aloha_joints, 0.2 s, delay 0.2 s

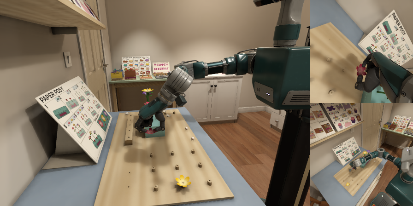R joints 82 7 -85 93 45 -91 71, 553 132 96, 2 -14 -99, 98 17 0, 17, tips 17 24 106, 17 68 108, 6 43 71, -10 41 62, -21 40 57. Torso joints 616. Base. Camera 490 691 404, 7 -94 -32, -100 -7 -3
[1.434, 0.130, -1.486, 1.622, 0.781, -1.582, 1.231, 0.17, 0.017, 0.024, 0.106, 0.017, 0.068, 0.108, 0.006, 0.043, 0.071, -0.010, 0.041, 0.062, -0.021, 0.040, 0.057, 0.616, 0.000, 0.000, 0.000]

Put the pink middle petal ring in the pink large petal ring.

[1.537, 0.307, -1.386, 1.750, 0.914, -1.630, 1.125, 0.16, 0.017, 0.024, 0.105, 0.017, 0.067, 0.107, 0.006, 0.043, 0.071, -0.010, 0.041, 0.062, -0.021, 0.039, 0.056, 0.615, 0.000, 0.000, 0.000]
